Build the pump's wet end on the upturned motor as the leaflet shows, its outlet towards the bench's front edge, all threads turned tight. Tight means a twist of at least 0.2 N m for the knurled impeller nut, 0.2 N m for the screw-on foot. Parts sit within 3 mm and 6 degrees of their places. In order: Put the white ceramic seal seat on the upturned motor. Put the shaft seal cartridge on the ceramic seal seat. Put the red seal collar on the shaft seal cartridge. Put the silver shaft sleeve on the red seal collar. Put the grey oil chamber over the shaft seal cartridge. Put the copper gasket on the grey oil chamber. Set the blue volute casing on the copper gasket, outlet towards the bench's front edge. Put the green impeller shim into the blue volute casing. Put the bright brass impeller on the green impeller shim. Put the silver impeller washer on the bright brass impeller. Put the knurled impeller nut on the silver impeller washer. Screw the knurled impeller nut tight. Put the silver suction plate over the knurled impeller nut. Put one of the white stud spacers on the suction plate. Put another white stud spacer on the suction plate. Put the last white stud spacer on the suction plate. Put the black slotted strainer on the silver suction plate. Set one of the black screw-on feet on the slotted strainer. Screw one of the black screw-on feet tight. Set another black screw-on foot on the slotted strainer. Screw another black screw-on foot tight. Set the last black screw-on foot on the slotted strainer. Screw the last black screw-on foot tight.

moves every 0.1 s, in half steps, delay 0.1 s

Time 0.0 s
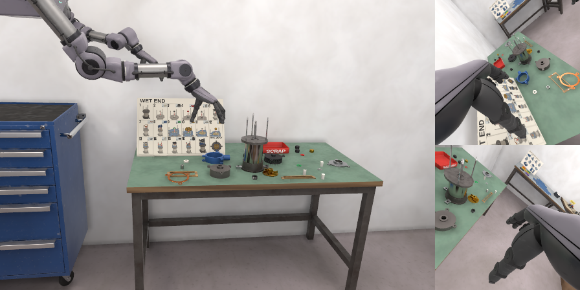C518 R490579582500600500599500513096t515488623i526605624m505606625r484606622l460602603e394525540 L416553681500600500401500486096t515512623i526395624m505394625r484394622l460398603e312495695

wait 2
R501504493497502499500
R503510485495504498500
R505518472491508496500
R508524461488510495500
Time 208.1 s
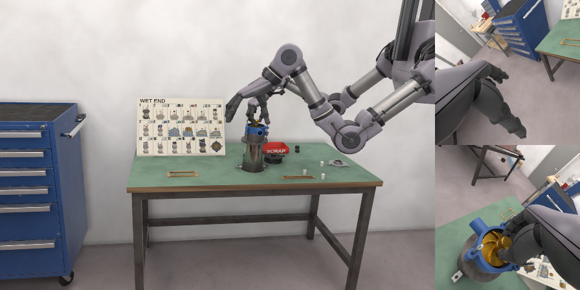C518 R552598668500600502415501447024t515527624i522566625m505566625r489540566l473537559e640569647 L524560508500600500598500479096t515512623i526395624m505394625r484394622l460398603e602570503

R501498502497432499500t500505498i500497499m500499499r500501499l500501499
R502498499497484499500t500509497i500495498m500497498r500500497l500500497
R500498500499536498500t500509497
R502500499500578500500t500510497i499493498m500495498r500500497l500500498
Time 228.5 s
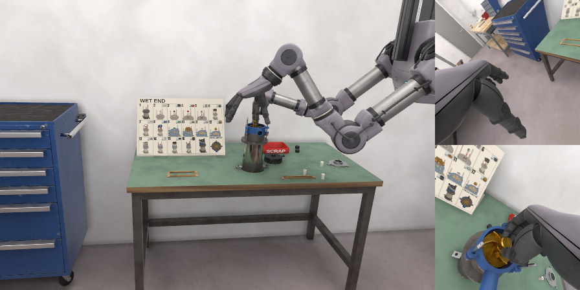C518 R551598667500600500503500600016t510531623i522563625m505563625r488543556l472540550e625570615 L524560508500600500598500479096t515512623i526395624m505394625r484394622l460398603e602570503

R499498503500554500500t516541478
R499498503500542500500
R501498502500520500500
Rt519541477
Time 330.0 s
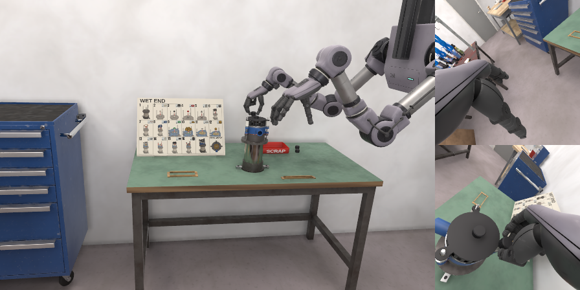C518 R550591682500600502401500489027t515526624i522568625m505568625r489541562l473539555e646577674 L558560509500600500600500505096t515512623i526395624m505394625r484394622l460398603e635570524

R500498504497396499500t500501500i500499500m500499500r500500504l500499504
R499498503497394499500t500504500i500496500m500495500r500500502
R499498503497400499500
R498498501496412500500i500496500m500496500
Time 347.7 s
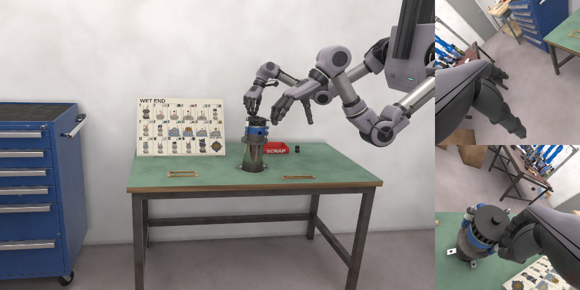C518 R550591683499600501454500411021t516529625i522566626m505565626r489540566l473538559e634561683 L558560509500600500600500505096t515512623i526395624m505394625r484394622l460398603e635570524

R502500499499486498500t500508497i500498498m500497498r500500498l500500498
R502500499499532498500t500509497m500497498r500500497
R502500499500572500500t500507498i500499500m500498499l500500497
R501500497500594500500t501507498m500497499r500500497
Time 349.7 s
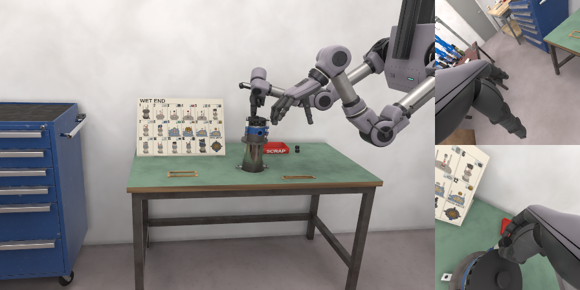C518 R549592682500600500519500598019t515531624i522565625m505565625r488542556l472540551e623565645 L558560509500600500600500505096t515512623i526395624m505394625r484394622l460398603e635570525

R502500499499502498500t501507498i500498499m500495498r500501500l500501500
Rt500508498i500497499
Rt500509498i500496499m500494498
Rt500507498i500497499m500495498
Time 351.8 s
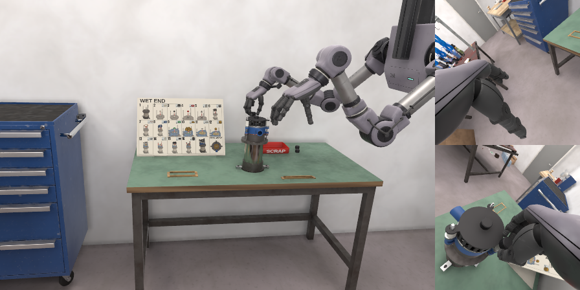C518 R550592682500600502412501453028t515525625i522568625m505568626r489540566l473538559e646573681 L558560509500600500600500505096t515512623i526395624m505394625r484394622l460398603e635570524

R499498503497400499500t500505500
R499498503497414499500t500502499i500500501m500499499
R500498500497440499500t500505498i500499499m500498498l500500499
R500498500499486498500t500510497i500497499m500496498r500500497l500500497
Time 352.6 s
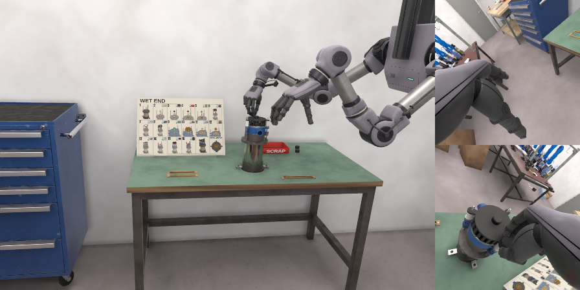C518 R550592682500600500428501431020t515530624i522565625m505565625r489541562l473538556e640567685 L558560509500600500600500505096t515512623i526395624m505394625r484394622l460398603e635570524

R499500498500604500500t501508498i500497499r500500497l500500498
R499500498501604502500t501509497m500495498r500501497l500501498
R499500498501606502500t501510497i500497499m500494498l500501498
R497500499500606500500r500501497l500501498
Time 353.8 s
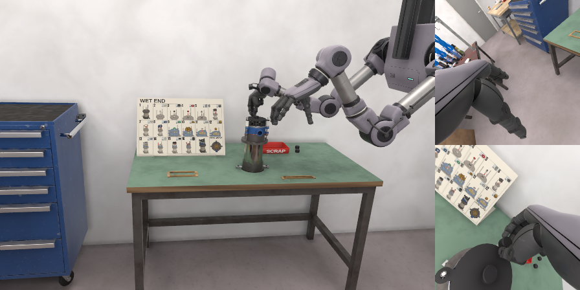C518 R549592682499600500481500598019t515530624i522564625m505565625r488543556l472539552e632573647 L558560509500600500600500505096t515512623i526395624m505394625r484394622l460398603e635570524

R502500499501566497500
R502500499502536499500
R502500499500514500500t501509498i500496499m500495498l500501499
Rt502511498m500494498
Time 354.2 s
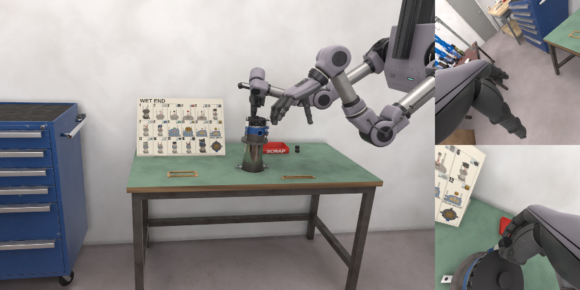C518 R549592682500600501521499598019t515530624i522564625m505565625r488543556l472539552e622563645 L558560509500600500600500505096t515512623i526395624m505394625r484394622l460398603e635570525

hold
Rt501508498i500497499m500495498
R502500499499498498500t500502499i500499500m500498500
R502500499499492498500t500499500i500500499m500501500
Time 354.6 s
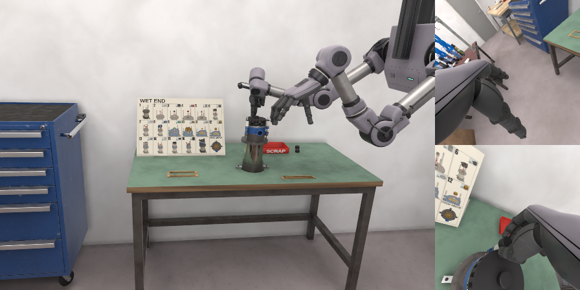C518 R549592682500600501521499598020t515530624i522565625m505565626r488543556l472540551e622563645 L558560509500600500600500505096t515512623i526395624m505394625r484394622l460398603e635570524

R502500499497472499500i500501500
R502500499498448501500t500499500
R502500499500424500500i500501500m500501499
R502502499500402500500t499497500i500502500m500502500
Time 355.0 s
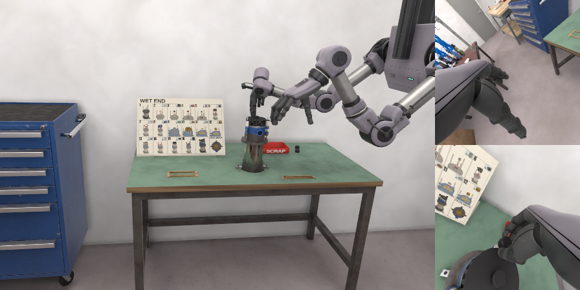C518 R549591682500600500496500600023t515529625i522566625m505566626r488543556l472540551e626567645 L558560509500600500600500505096t515512623i526395624m505394625r484394622l460398603e635570524

R502502499500394500500m500503500
R503500501500392500500t500498500i500501500
R501498502498392501500m500501500r500499504l500498503
R501498502498392501500r500498506l500499504
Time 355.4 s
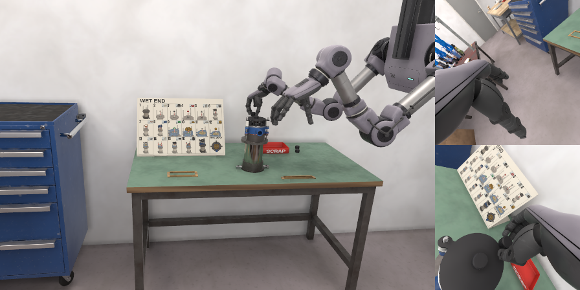C518 R549592682501600501429500570028t515526625i522568625m505569625r488542556l472540551e638578652 L558560509500600500600500505096t515512623i526395624m505394625r484394622l460398603e635570524

R501500502498392501500t500499500m500499500r500497507l500499504
R502500499498392501500r500499505l500499505
R501498502498390501500r500500504l500499504
R501498502497392499500l500499504
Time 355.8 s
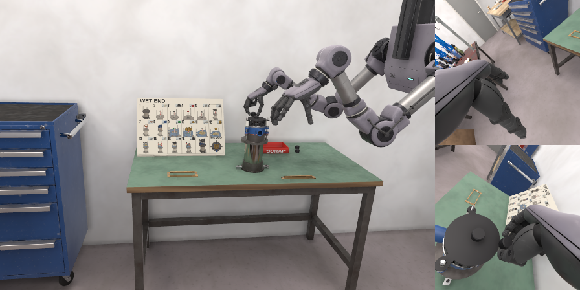C518 R550592682500600502400500501028t515525625i522568625m505568625r489540563l473538556e646578670 L558560509500600500600500505096t515512623i526395624m505394625r484394622l460398603e635570524

R502498504496392500500r500500502
R499498503496394500500
R500498504497392499500
R499498503497394499500t500502500i500499500m500498500
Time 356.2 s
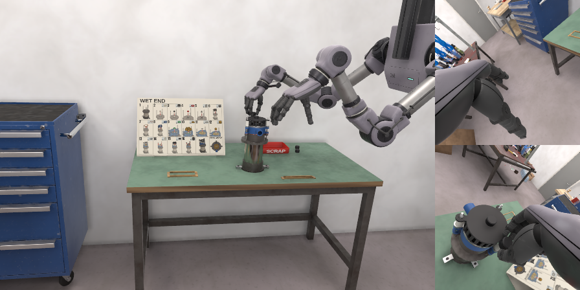C518 R550592682500600501427501431028t515525625i522568625m505568625r489540566l473538559e643569684 L558560509500600500600500505096t515512623i526395624m505394625r484394622l460398603e635570524

R498498501497410499500t500506500i500496500m500495500
R500498500497432499500m500495500
R502498499499462498500t500505500i500496500m500495500
R502498499499492498500t500501499i500501500m500499499
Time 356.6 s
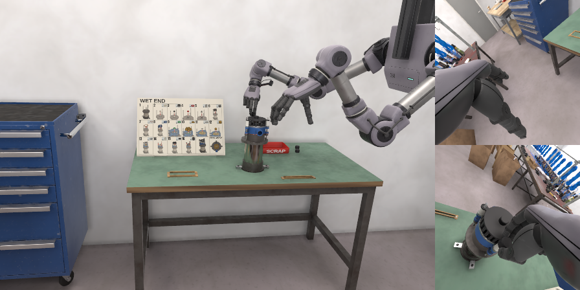C518 R550592683499600500477500403021t515529625i522565625m505564626r489540566l473538559e628556681 L558560509500600500600500505096t515512623i526395624m505394625r484394622l460398603e635570525

R500500500502524499500t501518494i499493498m500492496r500500499l500500499
R500500500500548500500t503534485i499485494m500484492r500500497l500500497
R502500499500574500500t505544477i498478491m500478489
R499500498500594500500t507542478r500500497
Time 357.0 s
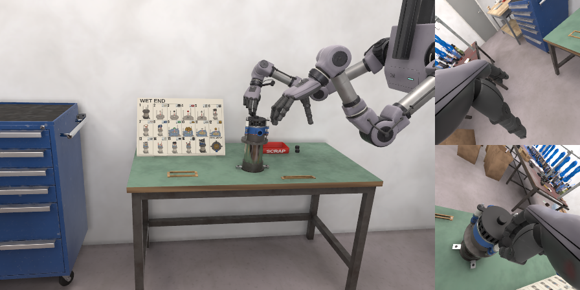C518 R550592683500600500457500410018t514531624i522563624m505564625r489540564l473538557e631559682 L558560509500600500600500505096t515512623i526395624m505394625r484394622l460398603e635570524

R499498498500604500500m500478489r500500497l500500498
R499498498498604501500l500500498
R499500498499602503500r500500497l500500498
R497498499501604502500r500501497l500501498
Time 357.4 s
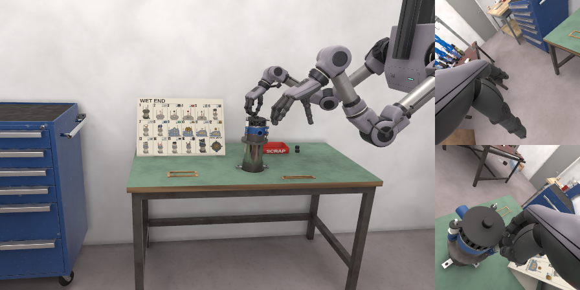C518 R550592682500600500408500460017t513532624i522563624m505564625r489540561l473538555e645571683 L558560509500600500600500505096t515512623i526395624m505394625r484394622l460398603e635570524

R497498499500604500500
R498498501502604499500t510541478i498480492r500501498l500501498
R498498501502604499500
R498498501501600497500t512541478m500477488r500501498l500501498
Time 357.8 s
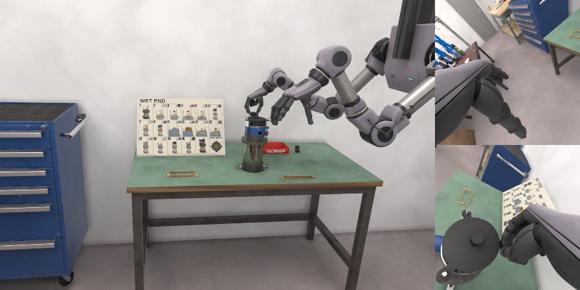C518 R549592682499600500405499533017t511532624i522563624m505564625r488541558l473539553e646579668 L558560509500600500600500505096t515512623i526395624m505394625r484394622l460398603e635570524

R499498503501586497500
R501498502502566499500
R501498502502538499500
Rt514541478r500501500
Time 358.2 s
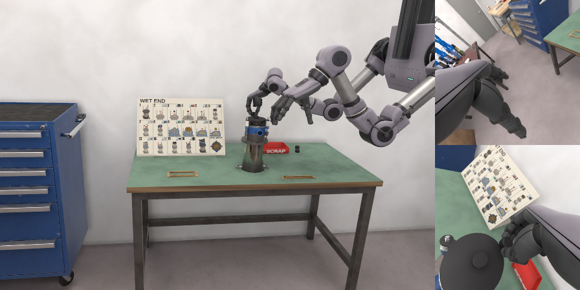C518 R549592682499600500436499577017t510532623i522562624m505565625r488542556l472540551e639578653 L558560509500600500600500505096t515512623i526395624m505394625r484394622l460398603e635570524

R501498502501504497500
Rt515541477
hold
R503498501499506498500
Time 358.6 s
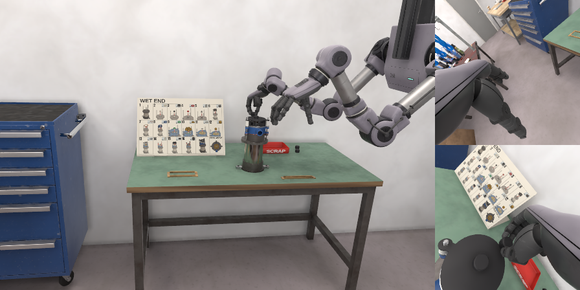C518 R549592682499600500438499578017t511532624i522562624m505564625r488543556l472540551e638578652 L558560509500600500600500505096t515512623i526395624m505394625r484394622l460398603e635570524

R502498504499530498500
R502498504501552497500
R501498502502542499500
R504498503502520499500
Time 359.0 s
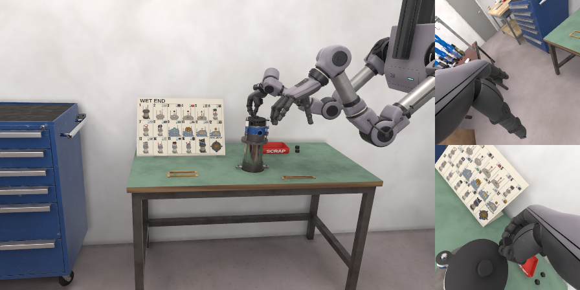C518 R549592682500600500457500590016t516533623i522562624m505565625r488543556l472540551e635576649 L558560509500600500600500505096t515512623i526395624m505394625r484394622l460398603e635570524

R504498503t509540478m500475487
hold
R504498503499506498500
R504498503499532498500
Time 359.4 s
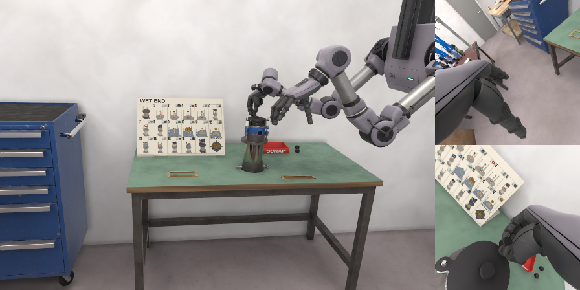C518 R549592682499600501460499592016t516532624i522562624m505565625r488543556l472540551e634575648 L558560509500600500600500505096t515512623i526395624m505394625r484394622l460398603e635570524

R504498503499554498500
R504498503499544498500
hold
R505498502501506497500
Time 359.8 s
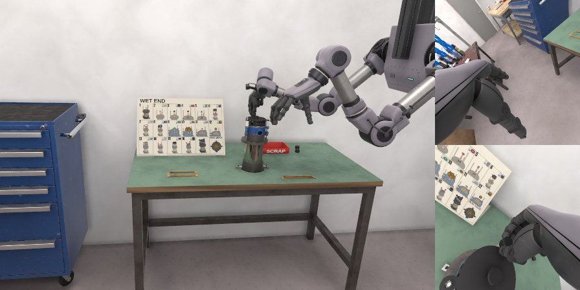C518 R548592682499600500484500599016t514532623i522562624m505565626r488543556l472540551e630571646 L558560509500600500600500505096t515512623i526395624m505394625r484394622l460398603e635570524

hold
hold
R505498502499532498500
R505498502499556498500
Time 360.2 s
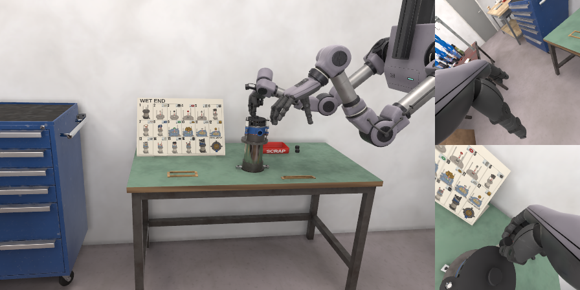C518 R548592682500600501486499599016t514532623i522562624m505565626r488543556l472540551e629571646 L558560509500600500600500505096t515512623i526395624m505394625r484394622l460398603e635570524

R506498503499548498500
Rt501536479m500476488
Rt496522487i499484493m500476488
hold
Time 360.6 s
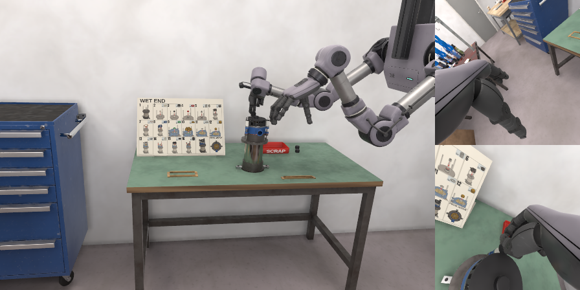C518 R548591684499600501512499599000t526552616i521558623m505560625r488543556l472540551e624565645 L558560510500600500600500505096t515512623i526395624m505394625r484394622l460398603e635570525

Rt497519489m500480489l500501500
Rt496509495i499489496m500486493r500499502l500500501
Rt493489504i500501500m500499498r500499505l500499504
Rt492473507i501510501m500508500r500496508l501497508
R509504488t491469508i501510502m500510500r500498507
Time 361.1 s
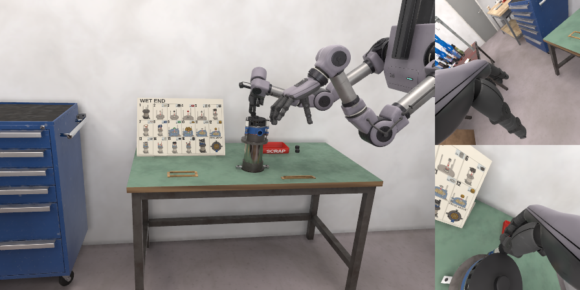C518 R548591684499600501512499599000t526552617i522559624m505560625r488542558l472540552e624565645 L558560510500600500600500505096t515512623i526395624m505394625r484394622l460398603e635570524

Rt489465508i501508501m500510501r500499505
Rt487467505m500504500
Rt489484501
R498498501t497502500m500499500
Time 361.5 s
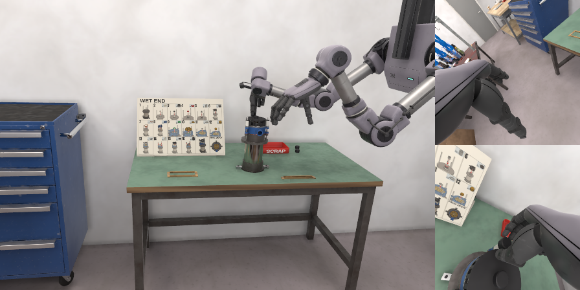C518 R549592682500600500512500599036t516519625i522569625m505571625r489540565l473537559e624565645 L558560509500600500600500505096t515512623i526395624m505394625r484394622l460398603e635570524

R498484501t501510499
R502470499
R500458500
R498458501t501502500
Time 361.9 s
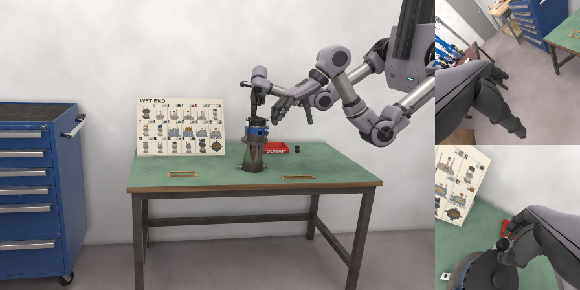C518 R549589682500600500512500599033t514522624i522569625m505570625r489540566l473537559e623564645 L558560509500600500600500505096t515512623i526395624m505394625r484394622l460398603e635570524

R500472500
hold
hold
hold
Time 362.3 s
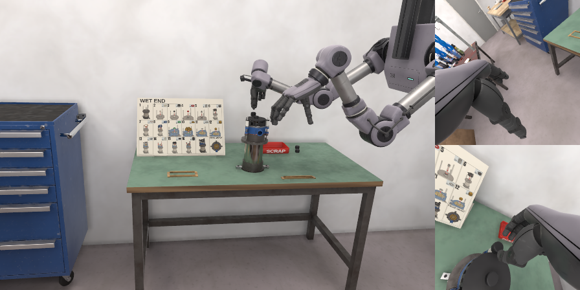C518 R549583682500600500512500599031t515524624i522569625m505570625r489540566l473537559e622563645 L558560509500600500600500505096t515512623i526395624m505394625r484394622l460398603e635570524

hold
hold
R497500499
hold
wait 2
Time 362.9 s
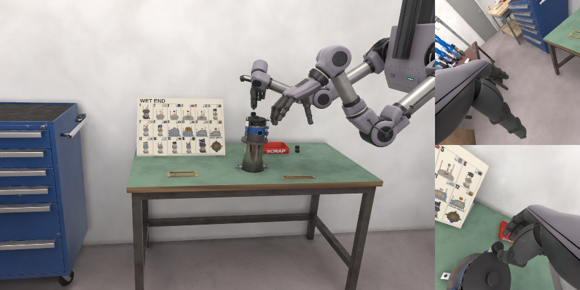C518 R549583682500600500512500599031t515524624i522569625m505570625r489540566l473537559e622562645 L558560509500600500600500505096t515512623i526395624m505394625r484394622l460398603e635570524

R521502525500490500500t500497500i500503500m500502500
R540508553500478500500m500503500
R558524578500472500500
R563534582500474500500m500501500
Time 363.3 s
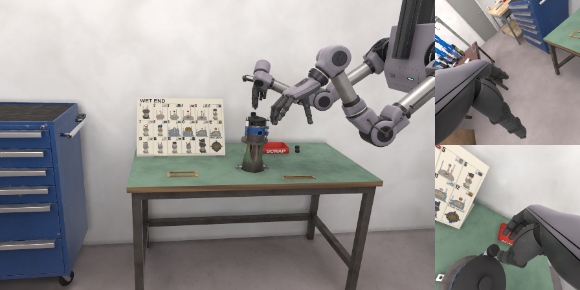C518 R552584687500600500505500600034t515522624i523572625m505571625r489540566l473537559e626567649 L558560509500600500600500505096t515512623i526395624m505394625r484394622l460398603e635570524

R567544582500478500500
R566546580500484500500
R566552575500490500500
R568556575500494500500
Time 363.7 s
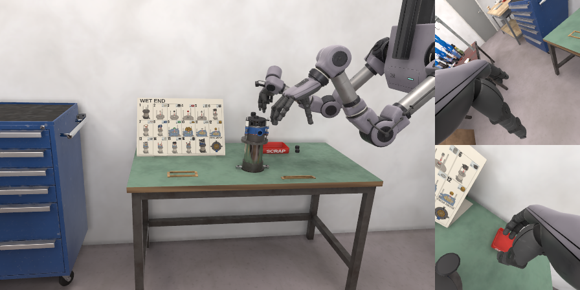C518 R565592703500600500489500599036t515521624i523572625m505572625r489540566l473537559e642577666 L558560509500600500600500505096t515512623i526395624m505394625r484394622l460398603e635570524

R571558571
R569558567500502500500
R570562566500508500500
R570562562500510500500
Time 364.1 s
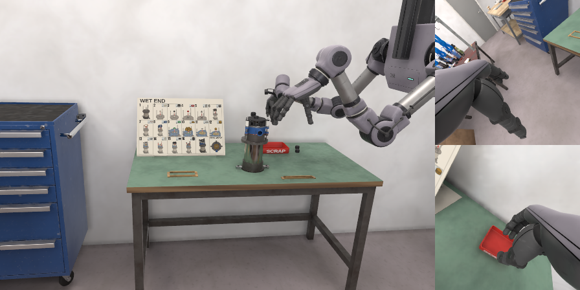C518 R580604718500600500487500599036t515521624i523572625m505572625r489540566l473537559e661580683 L558560509500600500600500505096t515512623i526395624m505394625r484394622l460398603e635570524

R574564560500512500500
R576562559500514500500
R577562558500518500500
R579562557500518500500
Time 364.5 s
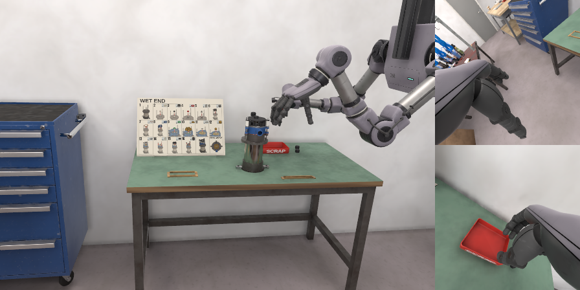C518 R594616731500600500495500600036t515521624i523572625m505572625r489540566l473537559e677576695 L558560509500600500600500505096t515512623i526395624m505394625r484394622l460398603e635570524

R583560555500518500500
R582558553500518500500
R584556554500518500500
R584556554500516500500
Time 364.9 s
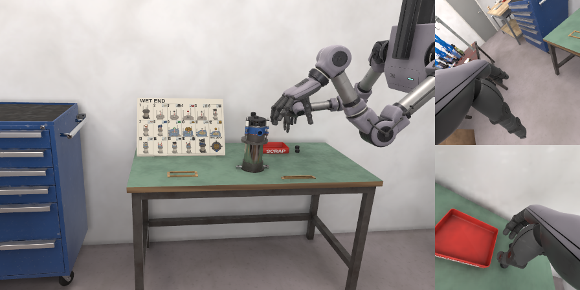C518 R611629742500600500508500600036t515521624i523572625m505572625r489540566l473537559e690570703 L558560509500600500600500505096t515512623i526395624m505394625r484394622l460398603e635570524

R582554551500514500500
R581554549500512500500
R568550541500508500500
R549542532502506499500
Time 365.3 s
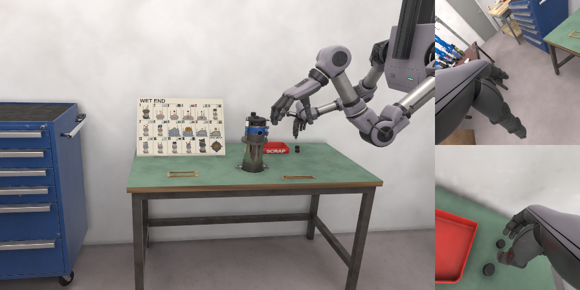C518 R628641753500600500518500598036t515521624i523572625m505572625r489540566l473537559e699565708 L558560509500600500600500505096t515512623i526395624m505394625r484394622l460398603e635570524

R525526516
R507510505
R500500500500500500500
hold
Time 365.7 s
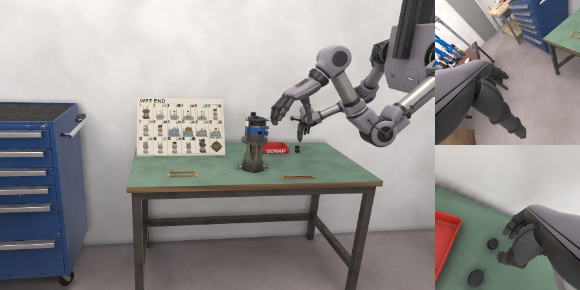C518 R634646757500600500521500598036t515521624i523572625m505572625r489540566l473537559e701565707 L558560509500600500600500505096t515512623i526395624m505394625r484394622l460398603e635570524

hold
R494522510
R488544520
R488552516
R493546508
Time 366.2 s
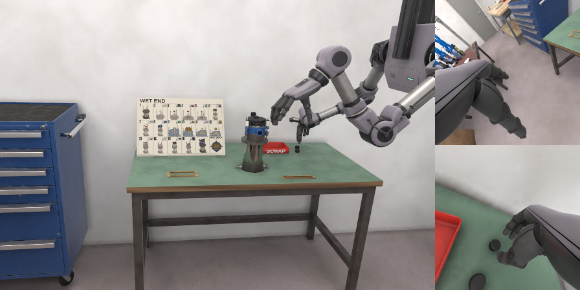C518 R633650759500600500521500598036t515521624i523572625m505572625r489540566l473537559e697569704 L558560509500600500600500505096t515512623i526395624m505394625r484394622l460398603e635570524

R497536504
R500528500
R499514498
hold
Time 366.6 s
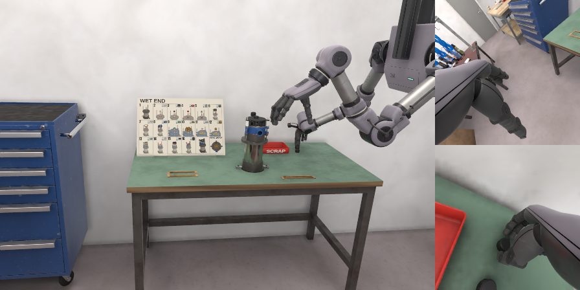C518 R632658761500600500521500598036t515521624i523572625m505572625r489540566l473537559e692574698 L558560509500600500600500505096t515512623i526395624m505394625r484394622l460398603e635570524

hold
Rt500501500i500499500m500498500
Rt500505500i500496500m500495500
hold
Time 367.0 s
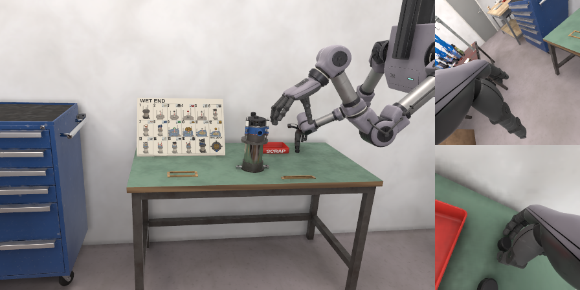C518 R632659760500600500521500598035t515522624i523572625m505571625r489540566l473537559e691575698 L558560509500600500600500505096t515512623i526395624m505394625r484394622l460398603e635570524

Ri500496500m500495500
Rt500503500i500496500m500495500
Rt500503500i500496500m500495500
Rt500503500i500496500m500495500
